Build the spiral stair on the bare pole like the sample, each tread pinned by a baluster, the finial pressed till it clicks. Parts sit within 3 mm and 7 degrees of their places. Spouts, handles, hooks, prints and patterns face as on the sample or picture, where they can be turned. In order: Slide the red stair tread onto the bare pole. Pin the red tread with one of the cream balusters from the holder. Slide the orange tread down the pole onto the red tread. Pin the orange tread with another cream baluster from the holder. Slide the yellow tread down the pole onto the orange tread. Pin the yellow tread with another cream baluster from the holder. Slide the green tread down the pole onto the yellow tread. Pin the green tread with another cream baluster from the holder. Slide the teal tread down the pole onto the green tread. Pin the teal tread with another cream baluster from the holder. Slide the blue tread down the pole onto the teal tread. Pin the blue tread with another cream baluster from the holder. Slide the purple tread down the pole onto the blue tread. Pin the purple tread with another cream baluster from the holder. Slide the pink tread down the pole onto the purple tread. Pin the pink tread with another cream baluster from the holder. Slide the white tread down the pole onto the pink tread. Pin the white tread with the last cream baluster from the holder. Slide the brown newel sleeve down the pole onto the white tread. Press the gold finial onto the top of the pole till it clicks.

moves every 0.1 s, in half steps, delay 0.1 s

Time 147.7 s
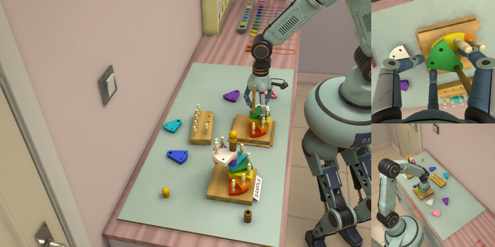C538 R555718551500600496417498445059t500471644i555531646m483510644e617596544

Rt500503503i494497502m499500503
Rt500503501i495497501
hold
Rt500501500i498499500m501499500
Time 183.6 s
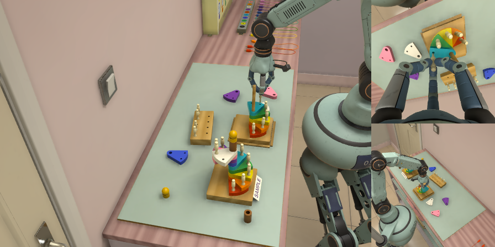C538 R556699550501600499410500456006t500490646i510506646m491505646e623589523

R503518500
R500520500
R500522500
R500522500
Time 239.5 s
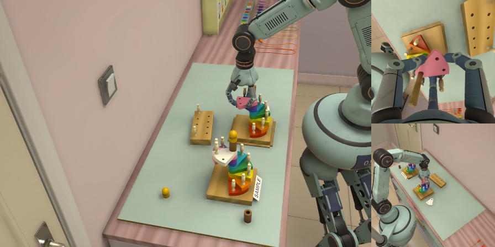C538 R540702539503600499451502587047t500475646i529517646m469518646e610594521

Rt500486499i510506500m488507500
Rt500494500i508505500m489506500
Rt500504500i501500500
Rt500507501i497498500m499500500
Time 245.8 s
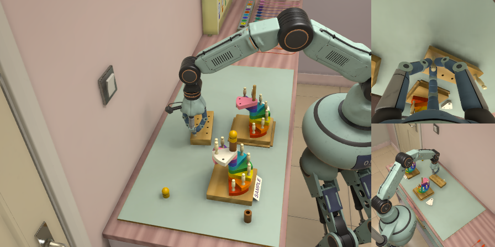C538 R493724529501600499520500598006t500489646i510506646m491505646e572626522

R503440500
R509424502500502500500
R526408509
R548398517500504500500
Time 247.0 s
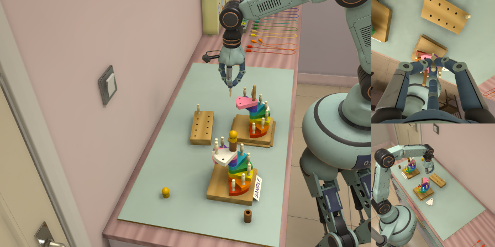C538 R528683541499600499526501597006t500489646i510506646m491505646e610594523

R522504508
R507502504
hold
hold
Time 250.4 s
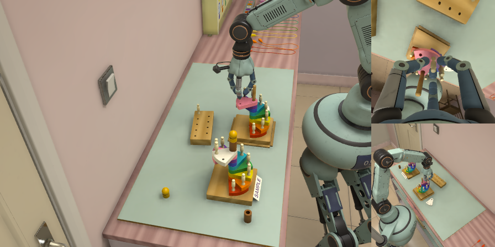C538 R537696544500600499527500596019t500483646i515509647m485509647e611593523

R502468501t500485501i513507500m487508500
R502450504500496500500t500487500
R504440508500490500500
R515446526500472500500
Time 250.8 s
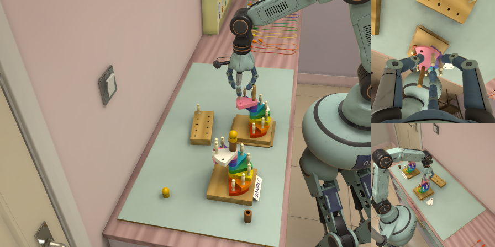C538 R537691544500600499527501596041t500471647i524514647m476514647e613592523

R525460547500450500500i501501500
R537484565501430498500
R545512574501418498500
R549544572500412500500
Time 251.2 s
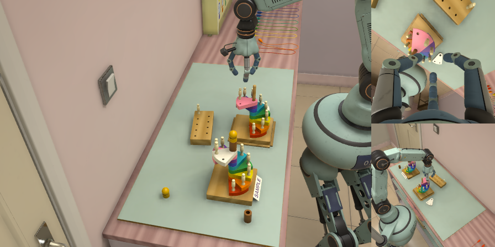C538 R542681554500600499491501600050t500467646i528516647m472517647e618590525

R551570566500408500500
R549588557501408498500
R542596546503410500500
R539604535502410501500
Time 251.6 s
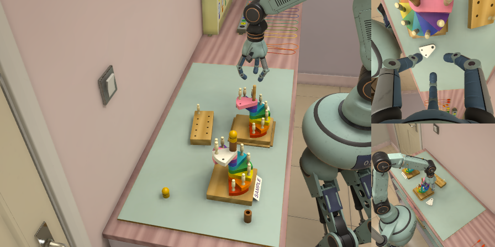C538 R551692567500600499437501578050t500467646i528517647m472517647e618590531

R535604527500410500500
R530598517501410498500
R520584507502420501500
R514562502502440501500
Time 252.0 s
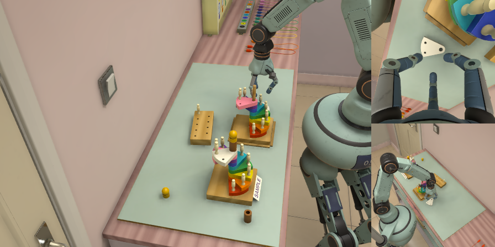C538 R560714574501600499402501521050t500467646i528517647m472517647e610594539

R508542499502460501500
R504520498500480500500
hold
hold
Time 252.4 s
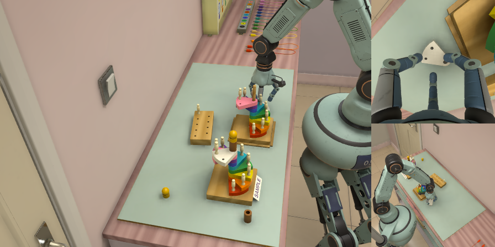C538 R563727574500600499402500480050t500467646i528517647m472517647e606597542

hold
Rt500489500i507504500m496502500
hold
Rt500491500i507504500
Rt500496500i507504500
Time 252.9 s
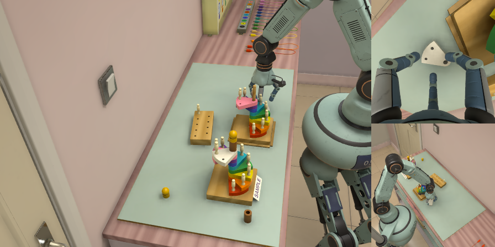C538 R563727574500600499402500480061t500459647i533519647m469518647e606597542

Ri506503500
hold
hold
hold
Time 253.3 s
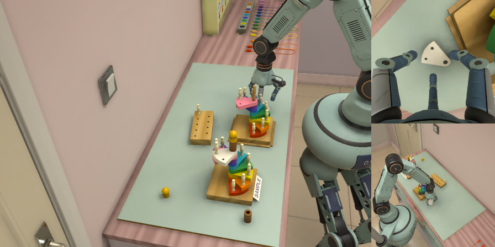C538 R563727574500600499402500480069t500455647i540523647m468519647e606597542

hold
R500508500
R498518499
R498526499
R500528500
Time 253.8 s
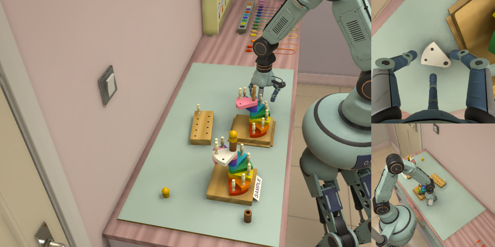C538 R563729574500600499402500480070t500455647i540523647m468519647e604597543

R500526500
R500520500
R500514500
R500508500
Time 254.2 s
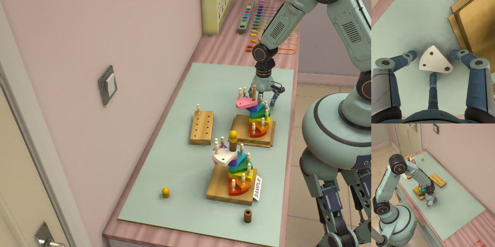C538 R563734574500600499402500480070t500455647i540523647m468519647e601600544

hold
hold
hold
Rt500505500i496498500m505497500
hold
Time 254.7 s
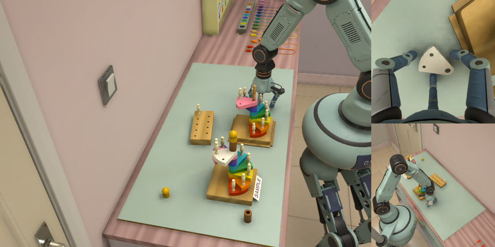C538 R562735574500600499402500480070t500455647i540523647m468519647e600600545

Rt500505500i495498500m505497500
Rt500505500i495497500m505497500
Rt500505500i496497500m505497500
Rt500505500i495497500m505497500
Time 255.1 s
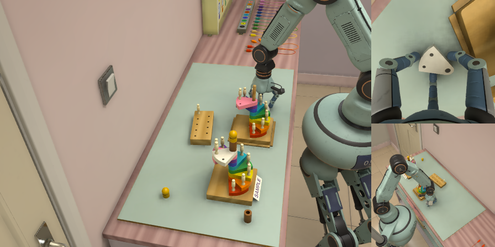C538 R563735574500600499402500480056t500462647i535520647m474515647e600600545

Rt500505500i495497500m505497500
Rt500501500i498499500m501499500
Rt500510497i488493496m513493494
Rt500520493i475486490m524486487
Rt500527489i467481483m532481479
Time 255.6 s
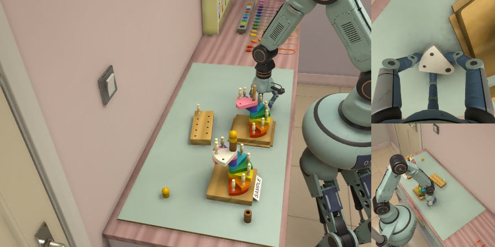C538 R563735574500600499402500480049t500466646i532518647m478513647e600600545

Rm531482480
hold
hold
R500484500
R500466500500504500500
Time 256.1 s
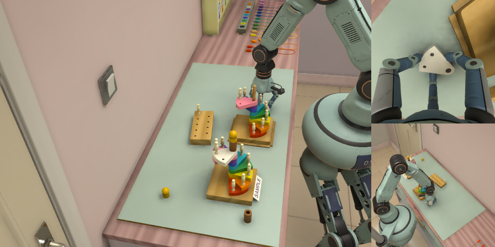C538 R563735574500600499402500480047t500467646i531518646m478513646e600600545

R500448500500518500500
R500432497500536500500
R495416493500560500500
R493406489500580500500
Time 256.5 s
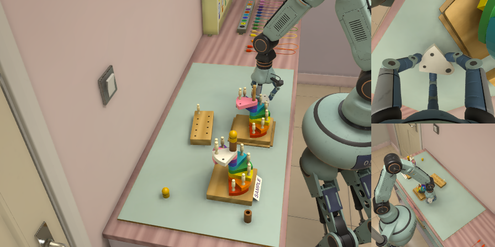C538 R562722574500600499400500500047t500467646i531518646m478513646e607596541

R493402484498590499500
R490404478498596499500
R485406472498598499500
R481410463499600502500
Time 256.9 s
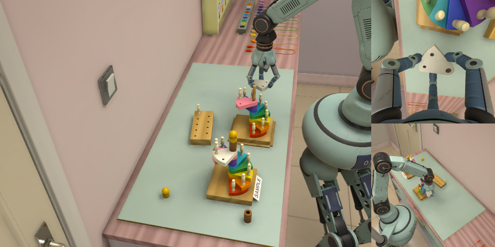C538 R561704571500600499417500556047t500467646i531518646m478513646e619590533

R477416452499600502500
R472422443499600502500
R466434435498598499500
R461444425497600500500
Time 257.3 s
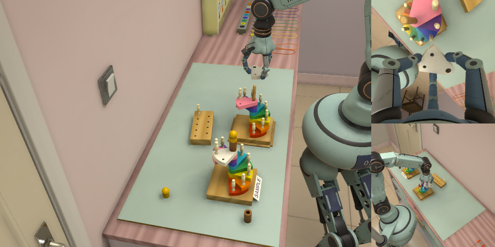C538 R555683559499600500487500599047t500467646i531518646m478513646e627588525

R457462420499598502500
R459476418499598502500
R462492427499592502500
R468506439499580502500
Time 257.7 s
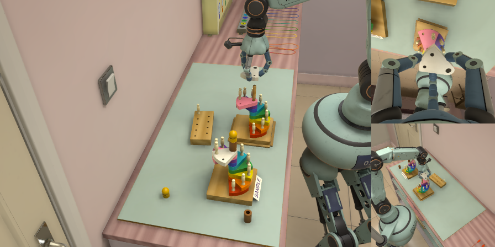C538 R546675542499600501557500582047t500467646i531518646m478513646e627588520

R478514458500556500500
R488514474500538500500
R495510491499518502500
hold
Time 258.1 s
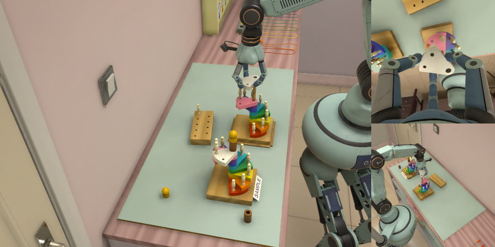C538 R542678534500600502582499557047t500467646i531518646m478513646e624589518

Rm531484480
hold
R500500500
R500508500
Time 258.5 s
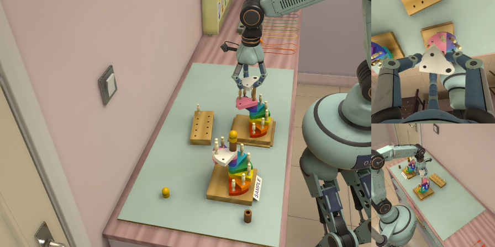C538 R542678534499600501584500555047t500467646i531518646m478513646e624589518

R500516500
R500518500
R500514500
R500514500
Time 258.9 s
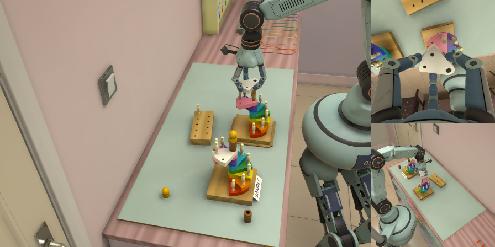C538 R542681534499600501584500555047t500467646i531518646m478513646e623589518

R500516500i467483483
R500522500
R500528500
R500538500
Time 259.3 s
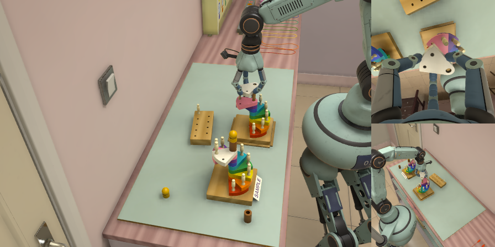C538 R542686534499600501584500555047t500467646i531518646m478513646e621590518

R500546500501498498500
R500546500500496497500
R500540500500496497500
R500528500
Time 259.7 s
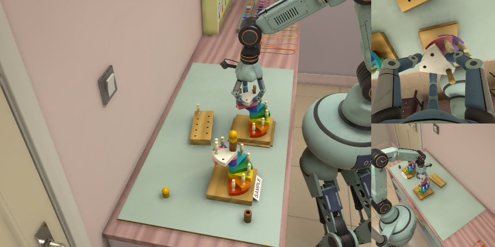C538 R542695533501600501583499556047t500467646i531518646m478513646e617591518

R500514500500498500500
R500506500
hold
hold
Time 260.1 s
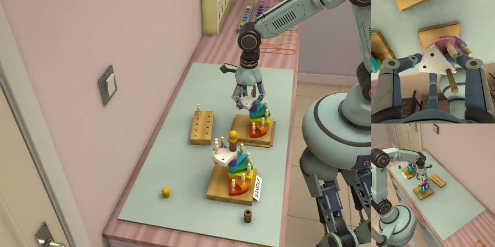C538 R542698533501600501582498557047t500467646i531518646m478513646e615592518

Rt500503499i487493496m513493494
Rt500488500i511506500m491505500
Rt500484499i511507500m492505499
Rt500484499i512507500
Rt500499500i505503500m495503500
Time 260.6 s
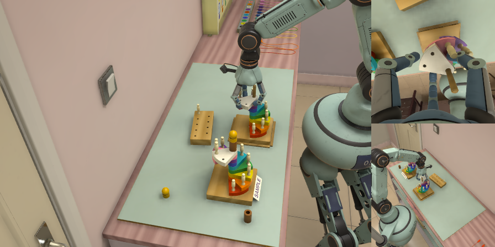C538 R542698534501600501582498557055t500461646i534520646m475514646e615592518

Rt500507501i498499500m499501501
Rt500509501i495497500m501500501
Rm501499501
hold
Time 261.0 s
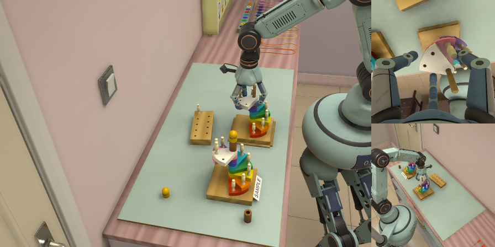C538 R542698533501600501582499557068t500457646i541524646m470518646e615592518

hold
hold
R501480498
R501458498
R500442500
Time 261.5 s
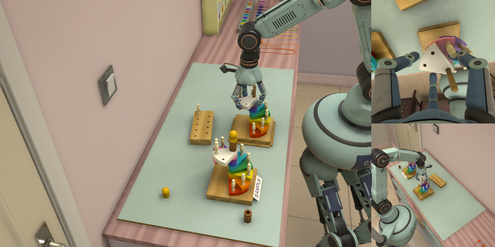C538 R542697533501600501582498557062t500460646i537522646m470517647e616592518

R499438502
R500460500500500497500
R500486500
hold
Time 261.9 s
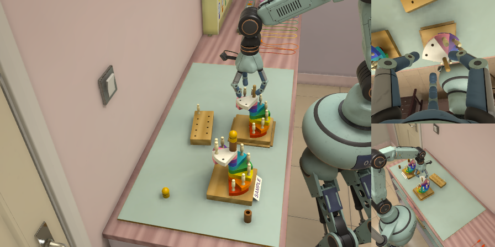C538 R542685533501600501582498557062t500460646i537522646m470517647e620590518

hold
R495486503t500505500i495497500m505497500
R483474511500498500500t500511500i490494500m510494500
R457474529t500511500i490494500m509495500
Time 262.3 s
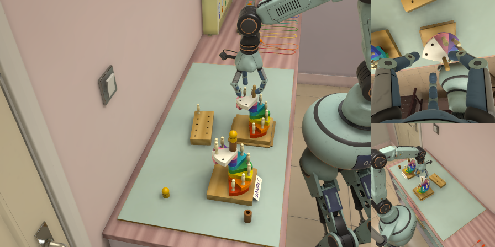C538 R542684534502600501582498557060t500461646i536521646m471516647e620590518

R433484548499496502500t500511500i490494500m505497500
R415504561499496502500t500504500i490494500m502499500
R405524567500496500500t500504500i496498500
R406546565500494500500t500503500i496497500
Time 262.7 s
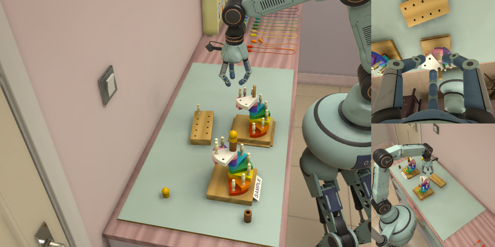C538 R528681543501600500580499560036t500474646i524514647m479512647e608595523

R412562562500494503500t500504499i496498498m506497498
R421576557500496503500t500501500i498499500m501500500
R429584550500496503500t500503499i495497498m506497498
R441588542500496503500t500499501i501501501m498501501
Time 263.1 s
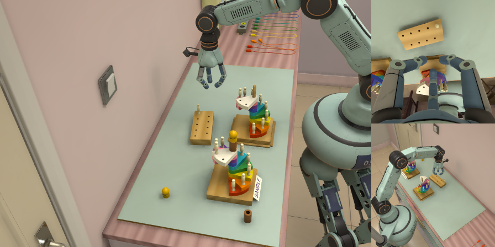C538 R509693556502600500578499563028t500478646i520511646m483510646e588608533

R453584531500496503500t500500501i501500501
R469566521499496502500t500499501
R483542511
R493522505
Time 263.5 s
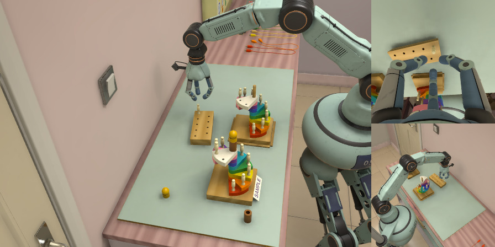C538 R498710563502600499576499565029t500477647i520511647m481511647e576621539

hold
hold
hold
R500512500
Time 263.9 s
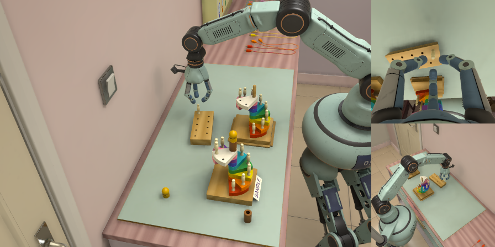C538 R497713564501600499576500565029t500477647i520511647m481511647e575622540

R500524500
R498532499
R498536499502498501500
R500534500
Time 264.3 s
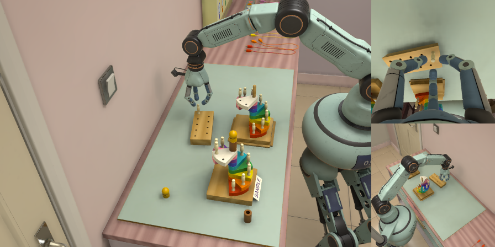C538 R497717564501600499576500565029t500477647i520511647m481511647e574624540

R500526500500500500500
R500518500
R500510500
R500504500
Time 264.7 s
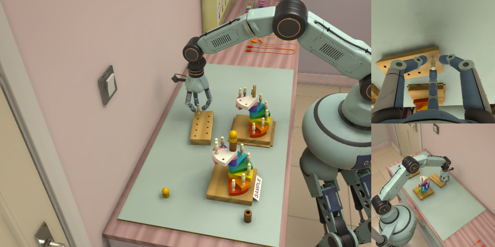C538 R497723564501600500576500566029t500477647i520511647m481511647e572626540

hold
hold
Rt500505500i495498500m505497500
hold
Rt500505500i495497500m505497500
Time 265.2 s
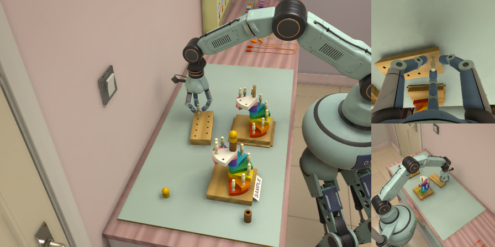C538 R497724564501600500576500566028t500478647i519511647m482511647e572626540

Rt500505500i495497500m505497500
Rt500505500i495497500m505497500
Rt500505500i495497500m505497500
Rt500505500i495497500m505497500
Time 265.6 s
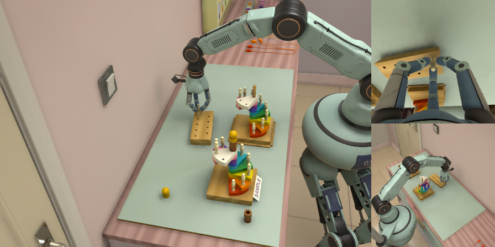C538 R497724564501600500576500566013t500485647i513508647m488507647e572626540

Rt500505500i495497500
Rt500505497i492496495m508495495
Rt500510494i486492490m515491490
Rt500515490i480489485m520488485
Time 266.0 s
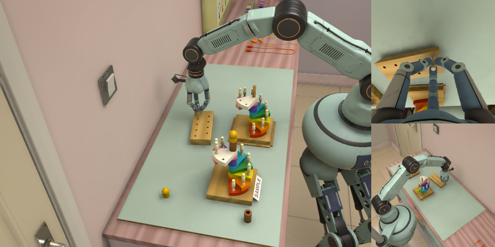C538 R497723564501600500576500566008t500488648i510506648m490506648e572626540

Ri482489487
Rt500514492
Ri482490488m518490487
hold
